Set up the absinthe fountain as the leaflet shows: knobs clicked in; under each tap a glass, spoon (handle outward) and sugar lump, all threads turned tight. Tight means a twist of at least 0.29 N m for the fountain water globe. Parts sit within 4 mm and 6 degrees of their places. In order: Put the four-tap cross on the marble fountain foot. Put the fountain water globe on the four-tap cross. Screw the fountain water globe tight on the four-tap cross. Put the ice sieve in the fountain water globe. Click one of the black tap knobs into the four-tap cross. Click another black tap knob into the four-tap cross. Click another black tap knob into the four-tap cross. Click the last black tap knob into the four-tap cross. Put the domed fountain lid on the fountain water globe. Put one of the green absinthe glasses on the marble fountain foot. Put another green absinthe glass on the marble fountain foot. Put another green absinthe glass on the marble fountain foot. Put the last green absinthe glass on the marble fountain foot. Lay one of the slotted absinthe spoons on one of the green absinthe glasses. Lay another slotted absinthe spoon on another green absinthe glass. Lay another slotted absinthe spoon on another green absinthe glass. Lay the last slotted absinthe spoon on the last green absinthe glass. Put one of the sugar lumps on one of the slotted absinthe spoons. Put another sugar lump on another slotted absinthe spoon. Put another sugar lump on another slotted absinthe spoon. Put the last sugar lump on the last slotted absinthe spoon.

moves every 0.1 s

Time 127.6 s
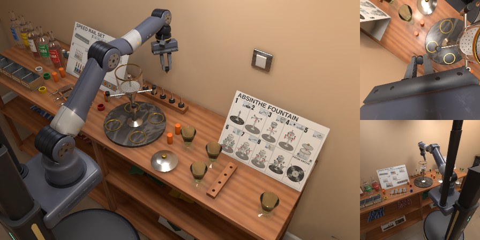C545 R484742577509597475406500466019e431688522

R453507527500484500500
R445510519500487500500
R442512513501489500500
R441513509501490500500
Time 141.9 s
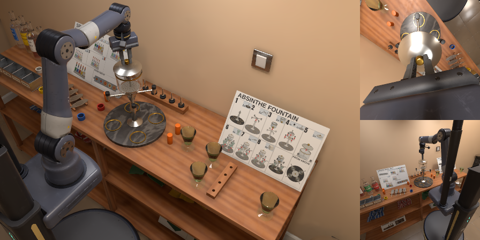C545 R444726563501600500409501458021e403657489

R501504498
R502508498
R502509499
R500509499
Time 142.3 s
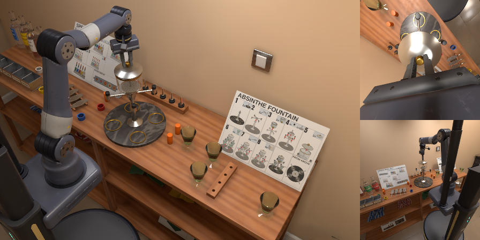C545 R444729563500600500409501458021e404657490

R500506499
R500503498
R500501498
R500500498500500500523
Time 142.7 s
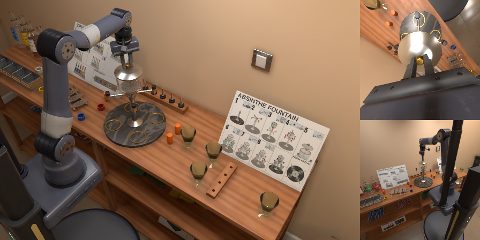C545 R444731563500600501409501458021e404657490

hold
hold
hold
hold
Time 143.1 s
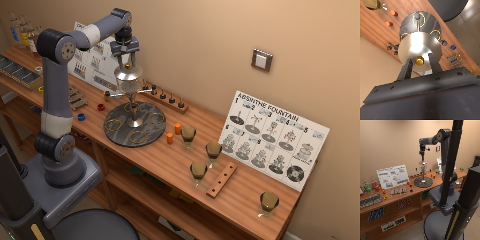C545 R444731563500600501409501458044e404657490

hold
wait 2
R500491499
R501483499499499500500
R505479496497498499500
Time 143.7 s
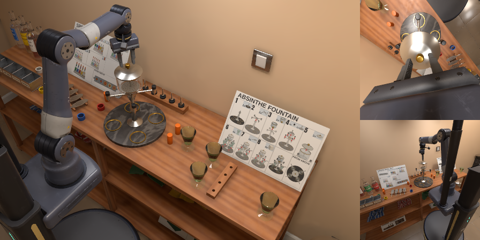C545 R445726563501600499410500457044e404657490

R510482492495496497504
R518492486493494496500
R527504480491493495506
R536517475490493494500
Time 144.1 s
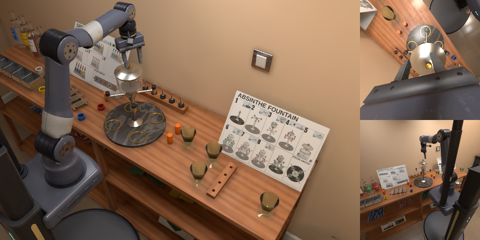C545 R454725556508599488414501449054e406658491

R541527472490492494506
R545533469490492494500
R546534469491493494506
R546535468491493493500
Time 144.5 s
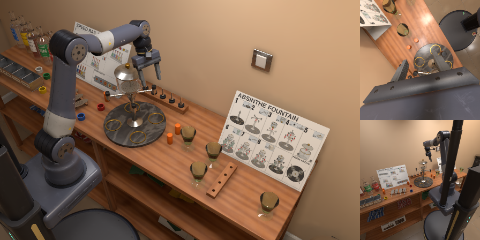C545 R474739543518595476420500440066e412660493

R545534469491493493506
R546535469492493493500
R546535470492493493506
R546535470492493492500
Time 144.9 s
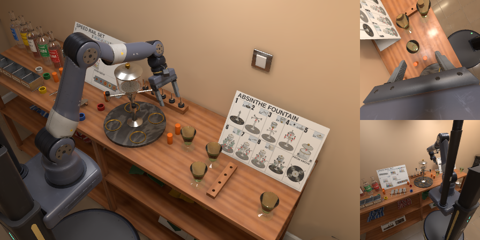C545 R494755530530589466427499432078e421664496

R547535470492492492506
R546535470493492492500
R546535471493493491506
R546534471493493491500
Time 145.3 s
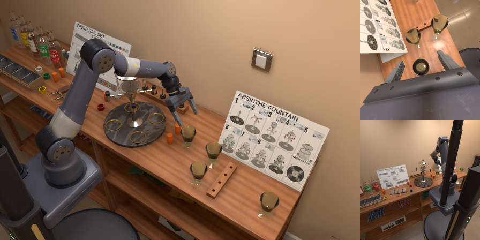C545 R515770518544581461434499425090e433672498

R545534471494493491505
R539529475495494492500
R533525479496494493500
R524518485497496495500
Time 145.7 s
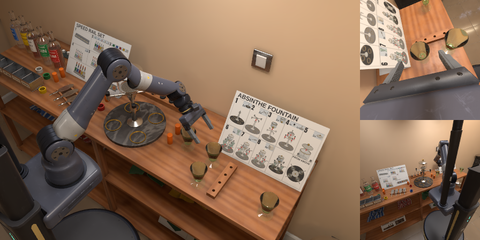C545 R531782507555573459441499419095e445681498

R515511491498497497500
R507505496
R501501498500500499500
hold
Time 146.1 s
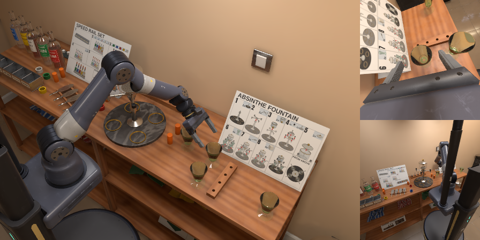C545 R534784506558571459442500418095e449684498

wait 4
R499499500
hold
hold
hold
R503507496
R508515493
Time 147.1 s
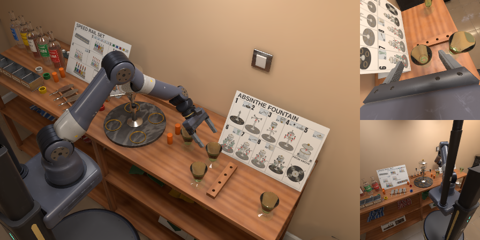C545 R534785506558571459442500418095e449685498

R511520490
R512520490
R511518492
R508515493
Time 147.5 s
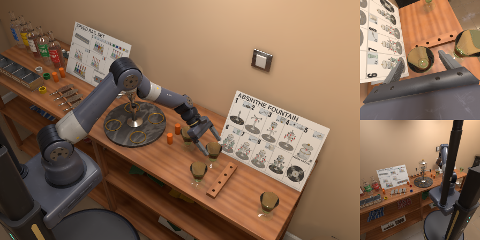C545 R540794502557571459442500418095e455692498

R506510495
R503506496
R501503498
hold
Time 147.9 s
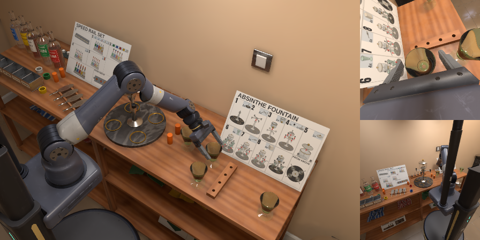C545 R541798500558571459442500418095e457694497

hold
R499499500500500500469
hold
hold
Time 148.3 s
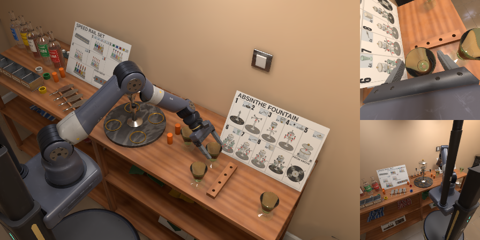C545 R541798500557571459442500418083e457694498

hold
hold
hold
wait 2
R500490499
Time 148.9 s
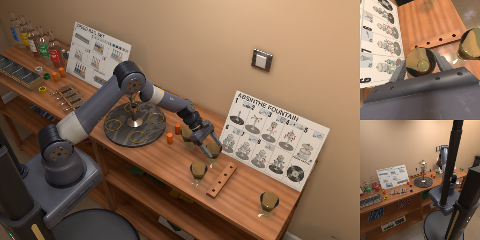C545 R541798500557571459442499418072e457694498

R499481499
R493475499
R485473498500500499500
R472476498
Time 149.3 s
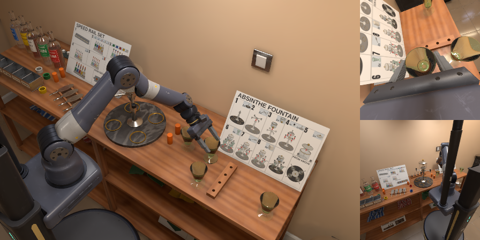C545 R537787500558570459442500418072e453687496

R459480497
R446485496
R438489495
R434491495
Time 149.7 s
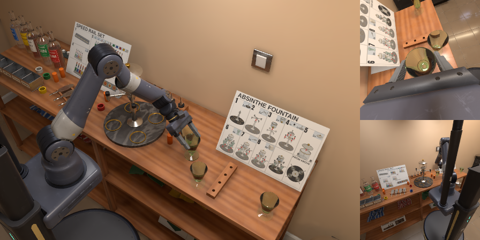C545 R513782498559570459443500418072e439674494

R432491495
R432491495
R432492495
R433492495
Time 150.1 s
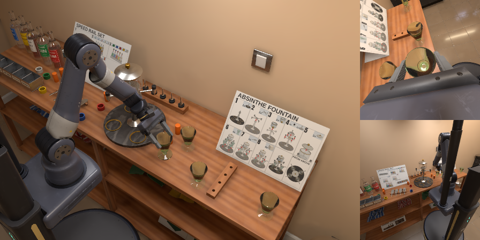C545 R484778496559570459443500418072e423664493

R434492496
R434494500
R436498505
R439502513
